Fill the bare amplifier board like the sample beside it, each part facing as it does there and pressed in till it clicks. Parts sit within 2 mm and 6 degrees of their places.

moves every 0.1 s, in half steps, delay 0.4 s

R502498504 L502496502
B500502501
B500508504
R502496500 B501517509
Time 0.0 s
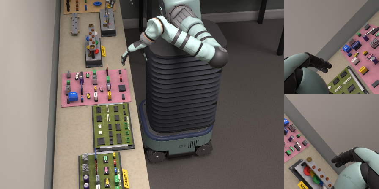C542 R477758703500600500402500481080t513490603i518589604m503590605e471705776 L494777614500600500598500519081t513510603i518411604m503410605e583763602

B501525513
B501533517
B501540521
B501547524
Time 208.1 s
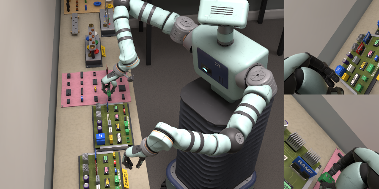C542 R465817603498600500401498488003t513528603i513550604m506537553e481740676 L497784474500600500599500487010t513472605i518449605m504449606e581770492

R543502401
R543506401
R543510403
R540514413498500502500e533512401
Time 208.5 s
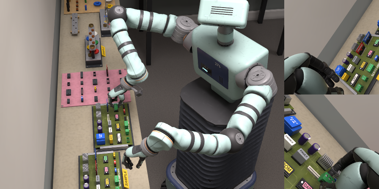C542 R473817583497600500401497488003t513528603i513550604m506537553e476741650 L497784474500600500599500487010t513472605i518449605m504449606e581770492

R533518426e534512417
R524522446
R514528469
R505522488e510514477
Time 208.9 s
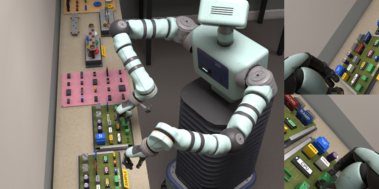C542 R482819561497600500401497487003t513528603i513550604m506537553e480744626 L497784474500600500599500487010t513472605i518449605m504449606e582770492

R502508498e505502490
R500498502
hold
hold
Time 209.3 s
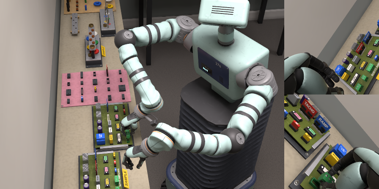C542 R488826547496600500401496488003t513528603i513550604m506537553e485747612 L497784474500600500599500487010t513472605i518449605m504449606e582770492

hold
hold
R498498506
hold
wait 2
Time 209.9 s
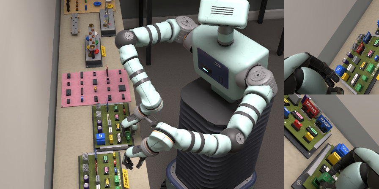C542 R488826547496600499401496487003t513528603i513550604m506537553e486747610 L497784474500600500599500487010t513472605i518449605m504449606e582770492

R500502502500502500500
R498506502500504502500
R500506502
R502506502
R500508502
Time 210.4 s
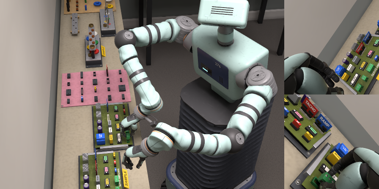C542 R488827548496600499401496487003t513528603i513550604m506537553e486747611 L497784474500600500599500487010t513472605i518449605m504449606e582770492

R500510502
R500508502e504506494
Re504500496
hold
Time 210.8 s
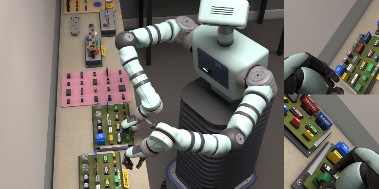C542 R488828548495600499401495489003t513528603i513550604m506537553e486748610 L497784474500600500599500487010t513472605i518449605m504449606e582770492

Rt502513496m500501499
Rt502516494i502486494m500501500
Rt504527488i505475488
Rt505533482i507470482
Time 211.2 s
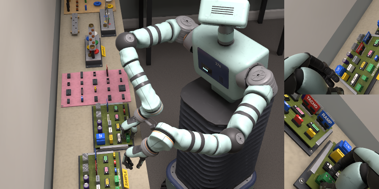C542 R488830548495600499401495489003t513527603i513550604m506537553e487748609 L497784474500600500599500487010t513472605i518449605m504449606e582770492

hold
R500500504t505533482i507470482
R500506504
R498514502m500500499
R498520502
R498524504i507469481
R498524504
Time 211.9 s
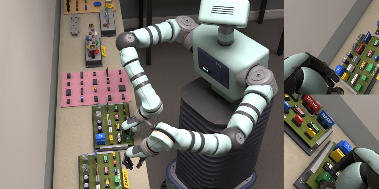C542 R488830548495600499401495489002t513529603i513549604m506538553e487748609 L497784474500600500599500487010t513472605i518449605m504449606e582770492

R498522502502500498500
hold
R496522504
R496520504
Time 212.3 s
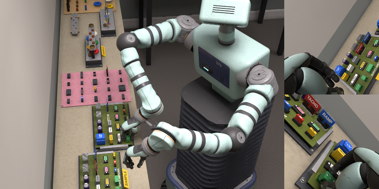C542 R488831548495600499401495489002t513529603i513550604m506538552e487749608 L497783474500600500599500487010t513472605i518449605m504449606e581770492

R498510504
R498498504t503525488i505475487
R498498504t501509497i502491497
Rt500500499i500501500
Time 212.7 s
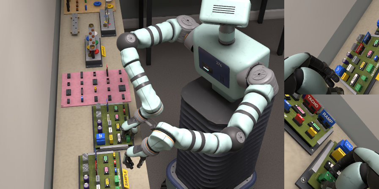C542 R488831547495600499401495489002t513529603i513550604m506538552e487750609 L497784474500600500599500487010t513472605i518449605m504449606e581770492

Rt500500499i500502500
Rt500499500i500502500
Rt500499500i500502500
R500494502t500498500i500503500
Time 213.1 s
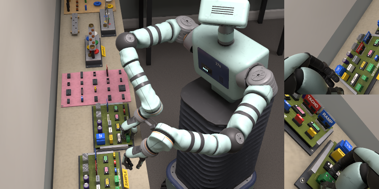C542 R488831547496600500401496489004t513527603i514550604m506538552e487749609 L497784474500600500599500487010t513472605i518449605m504449606e581770492

R500470502i500502500
R500448502i499500500
R502460502i500499500
R502484504t500498501i500501501m500499504
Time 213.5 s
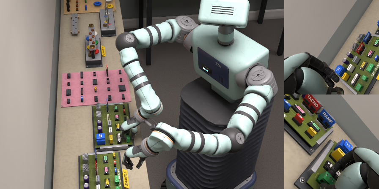C542 R488831548496600500401496489007t513525603i514553604m506538552e487749609 L497784474500600500599500487010t513472605i518449605m504449606e582770492

Ri500502500m500499505
Ri500503500m500500505
Rt500499501m499501504
Rm499501503
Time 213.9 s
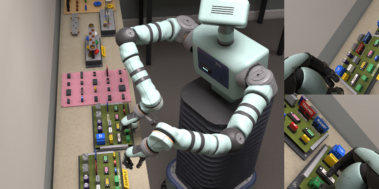C542 R488824548496600499401496489009t513524603i513553605m506538552e487744610 L497784474500600500599500487010t513472605i518449605m504449606e582770492

Rt500499501i500502501m500500503
Rt500492501i500510502m500499510
R500498502t500481502i502520502m499508529
Rt500473499i505526499m498532541
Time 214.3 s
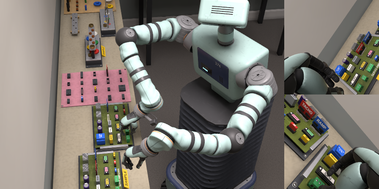C542 R488824548496600500401496489012t513522604i513557605m505537558e487743610 L497784474500600500599500487010t513472605i518449605m504449606e582770492

Rt500476497i505521497m500550534
Rt500485497i505513497m501541516
Rt500492498m502524502
Rm501511500
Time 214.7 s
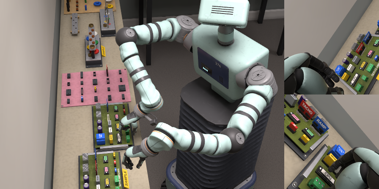C542 R488824548496600500401496489033t512509607i514572607m504539580e487743610 L497784474500600500599500487010t513472605i518449605m504449606e582770492

hold
hold
hold
hold
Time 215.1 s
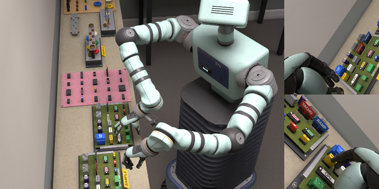C542 R488824548496600500401496489080t512490603i520589604m505586605e487743610 L497784474500600500599500487010t513472605i518449605m504449606e582770492

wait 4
R491486519t500510501i500491501m500494499
R483476539t500516501i500485501m500488500
R474476556t500515501i500485501m500488500
R467480567500500498500t500512500i500488500m500488500
R463484575t500513500i500488500m500488500
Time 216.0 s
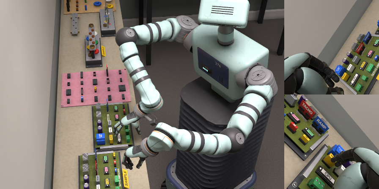C542 R487823548496600500401496489080t512490603i520589604m505590605e487743610 L497784474500600500599500487010t513472605i518449605m504449606e582770492

R461488579t500513500i500488500m500488500e474492582
R461492579t500512500i500488500m500488500
R461494579502500498500t500510500i500489500m500488500
R461494579t500508500i500495500m500488500
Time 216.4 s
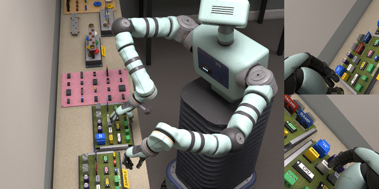C542 R481819561496600499401496489053t513507605i520570605m505575605e482739622 L497784474500600500599500487010t513472605i518449605m504449606e582770492

R461496579t500503500i500496500m500495500
R461498577t500499500i500499500m500499500
R461498577t501509497i499494498m500496498
R461498579502498498500t500502500i500499500m500498500
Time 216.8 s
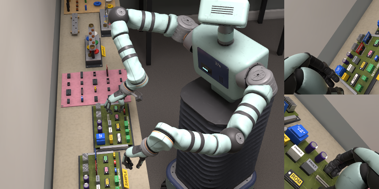C542 R472818578497600499401497489024t512521605i520556606m505560605e478736640 L497784474500600500599500487010t513472605i518449605m504449606e582770492

R461500579t501508498i500496499m500496499
R461500579t502516494i499492498m500492497
R461502577t500497501i500502501m500500501
R463506575500500500500
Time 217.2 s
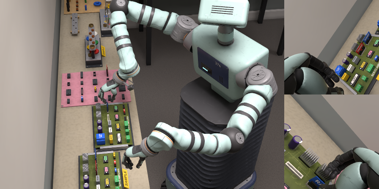C542 R463818595498600500401498488014t513527604i520552605m505554605e478736660 L497784474500600500599500487010t513472605i518449605m504449606e582770492

R465508575i501506501
R467510571m500502500
R468514562500500500500
R474516552
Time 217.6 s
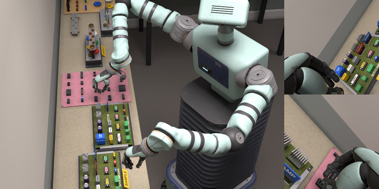C542 R456818610499600500401499488000t514536601i519548604m505549603e483737679 L497784474500600500599500487010t513472605i518449605m504449606e582770492

R481518541
R488522529
R495520516500500498500
R498510506
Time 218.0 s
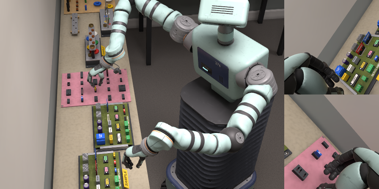C542 R448822626499600500401499487016t513525605i520554605m505554605e489739691 L497784474500600500599500487010t513472605i518449605m504449606e582770492

hold
hold
hold
hold
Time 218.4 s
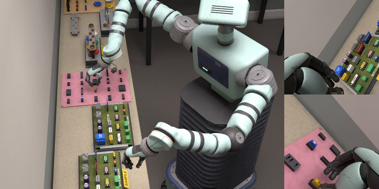C542 R445827632500600500401500487016t513525605i520554605m505554605e491741694 L497784474500600500599500487010t513472605i518449605m504449606e581770492

hold
R504496498
R506496498
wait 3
R502506502
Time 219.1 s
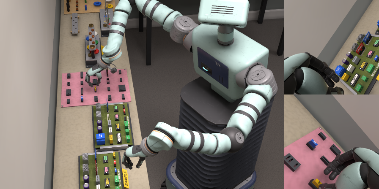C542 R444827632500600500401500487016t513525605i520554605m505554605e491741694 L497784474500600500599500487010t513472605i518449605m504449606e581770492

R502516502
R502520500
R502518500
R502512502
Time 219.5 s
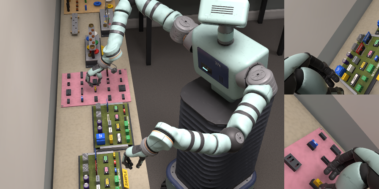C542 R445827632500600500401500487016t513525605i520554605m505554605e491741694 L497784474500600500599500487010t513472605i518449605m504449606e581770492

R502504500500500502500
R502500500
hold
hold
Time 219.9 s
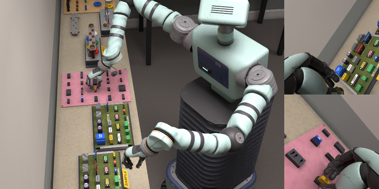C542 R445832632501600500401500487016t513525605i520554605m505554605e489742692 L497784474500600500599500487010t513472605i518449605m504449606e581770492

Rt500504500i500498500m500498500
Rt500506500i500496500m500495500
Rt500506500
Rt500506500i500496500m500495500
Rt500505500i500496500m500495500
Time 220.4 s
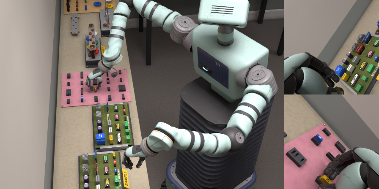C542 R445833632500600500401500487016t513525605i520554605m505554605e489743691 L497784474500600500599500487010t513472605i518449605m504449606e581770492

Rt500505500i500496500m500495500
Rt500501499i500495500m500499500
Rt500504498i499499499m500499499
Rt501511497i499497499m500496498
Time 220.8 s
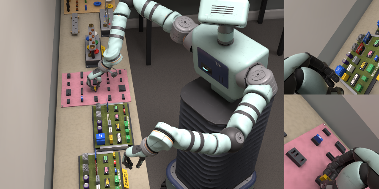C542 R445833632500600500401500487006t513531605i520550605m505549605e489743691 L497784474500600500599500487010t513472605i518449605m504449606e581770492

Rt501516495i498496498m499493497
Rt502517493i499494497m499492496
Rt501516494i499493497m499491496
hold
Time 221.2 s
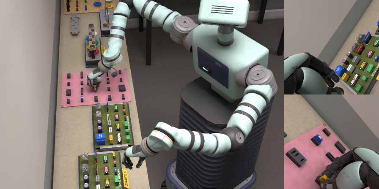C542 R445833632500600500401500487002t513532605i520547605m505547605e489743691 L497784474500600500599500487010t513472605i518449605m504449606e581770492

hold
R502482500
R506468498
R521452484
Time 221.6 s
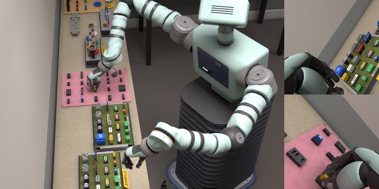C542 R445833632500600500401500487000t513534605i520547605m505547605e489743691 L497784474500600500599500487010t513472605i518449605m504449606e581770492

R538444469500500502500
R557452452500500504500e490486477
R572468439500500504500e477486458
R579482432500500504500e466490438
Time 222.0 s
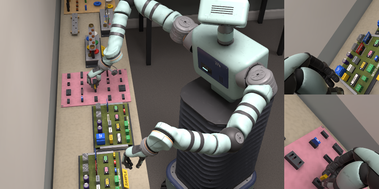C542 R445830632500600500401500487000t513534605i520547605m505546606e490742693 L497784474500600500599500487010t513472605i518449605m504449606e581770492

R581494430498500504500e460486415
R577500432498500504500e463456378
R570502441500500504500e476440357
R561506450500500504500e487456369
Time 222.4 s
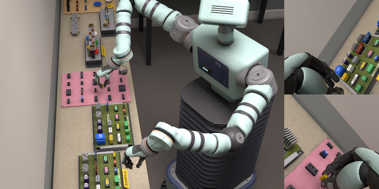C542 R458820620497600500401497487000t513534605i520547605m505546606e489739690 L497784474500600500599500487010t513472605i518449605m504449606e581770492

R555512456500500504500e494482380
R542520467e499494398
R525526482e506494417
R512518493e506496449
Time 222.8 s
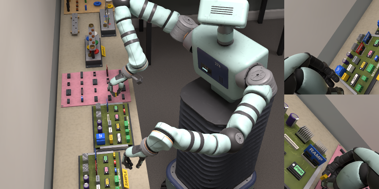C542 R474821606493600499401493488000t513534605i520547605m505546606e481731666 L497784474500600500599500487010t513472605i518449605m504449606e581770492

Re503500482
R502498502
hold
hold
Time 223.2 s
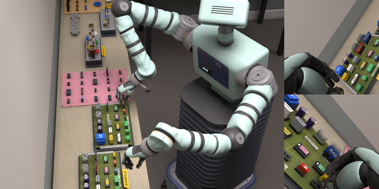C542 R481825600491600499401491488000t513534605i520547605m505546606e481727643 L497784474500600500599500487010t513472605i518449605m504449606e582770492

hold
hold
R500498502
hold
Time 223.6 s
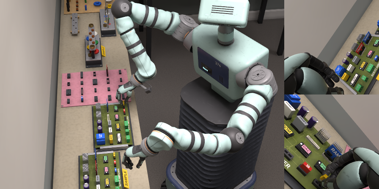C542 R481826600492600499401492487000t513534605i520547605m505546606e482727640 L497784474500600500599500487010t513472605i518449605m504449606e582770492

hold
R502502502
R502508502
R502506502e499504490
R500504502e503498486
R500504502e503498486
R502506502e505498480
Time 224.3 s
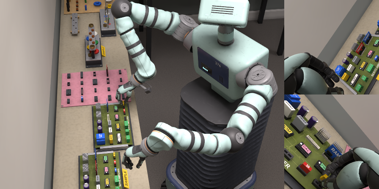C542 R481827600492600499401492487000t513534605i520547605m505546606e481727640 L497784474500600500599500487010t513472605i518449605m504449606e582770492

hold
hold
hold
hold
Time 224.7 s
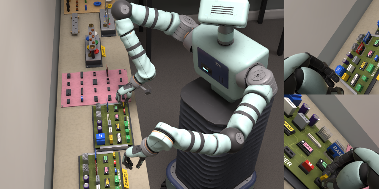C542 R481829600492600499401492487000t513534605i520547605m505546606e482727638 L497784474500600500599500487010t513472605i518449605m504449606e582770492

R500506502t502518493i498492498m499490495e501502488
R500510502t502519492i498492497m499490494e504498478
R500508502498502498500m500489494e515490463
Re512492471
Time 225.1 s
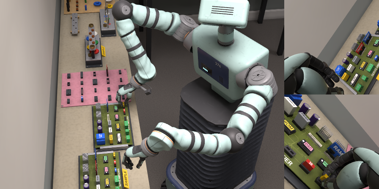C542 R481829600492600499401492487000t513534605i520547605m505546606e482727636 L497784474500600500599500487010t513472605i518449605m504449606e581770492

Ri498492497m500490495
hold
hold
hold
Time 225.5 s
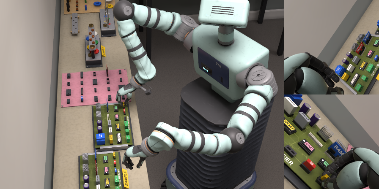C542 R481829600492600498401492488000t512534605i520546605m505546605e484724632 L497784474500600500599500487010t513472605i518449605m504449606e581770492

R500502502
R498496502e495506510
R498494502t503518493i499493497m499491496e491508519
R500494502t503517493e491506517
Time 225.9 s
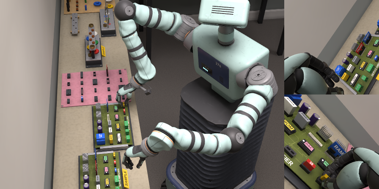C542 R481830600492600498401492488000t513534605i520546605m506546605e485724631 L497784474500600500599500487010t513472605i518449605m504449606e581770492

R500492502e493506517
R500492502502498500500e495504514
R500494502
Rt501516493
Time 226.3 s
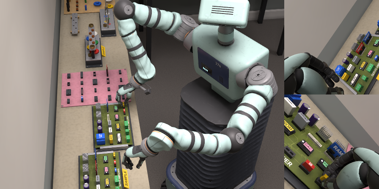C542 R481829600493600498401493488000t513534605i520546605m506546605e484724633 L497784474500600500599500487010t513472605i518449605m504449606e581770492

hold
hold
R502498500t502516494i498493498 L504498500
R502498496 L506498498 B500500498
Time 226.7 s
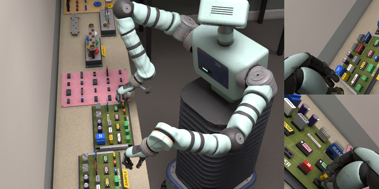C542 R481828600493600499401493487000t514534605i521547605m506546605e484724636 L497784474500600500599500487010t513472605i518449605m504449606e581770492

R501498492500498500500 L510496493500498500500 B499500495
R501498488500496500500i498493497m499492496 L515496491500496500500 B498500492
R501496484 L519496487500496500500 B498500490
R500496478500496500500 L523496482500496500500 B498500488
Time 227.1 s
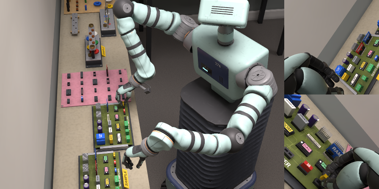C542 R481828600493600499401493487000t513534605i521547605m506546605e484724636 L497784474500600500599500487010t513472605i518449605m504449606e582770492

R500498474500494500500 L527498478500494500500 B497500486
R500498470498492502500 L528498474500494500500 B496500485
R502498468498492502500 L532496472500492500500 B496500483
R502498466500492500500 L536496471500492500500 B496500481
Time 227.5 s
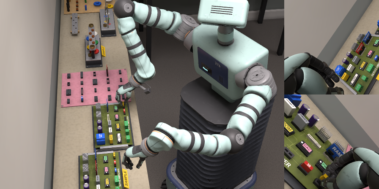C542 R481828600493600500401493488000t514534605i520547605m506546605e485724637 L497784474500600500599500487010t513472605i518449605m504449606e581770491

R499498462500492500500 L538496469500492500500 B496500479
R499498460500492500500 L538496467500492500500 B496500478
R501496458498492500500 L538498465500492500500 B495500478
R501496458498490500500 L540496463500490500500 B495500478
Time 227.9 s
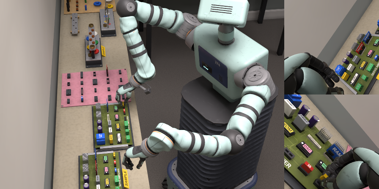C542 R481828599492600499401492487000t514534605i520547605m506546605e488725639 L497784473500600500599500487010t513472605i518449605m504449606e582771491

R501496458500490500500 L544496465500490500500 B495500477
R499498458500490500500 L542496465500492500500 B495500477
R499498458498490500500 L540498465500492500500 B495500477
R499498460498490500500 L538496465498490500500 B496500478
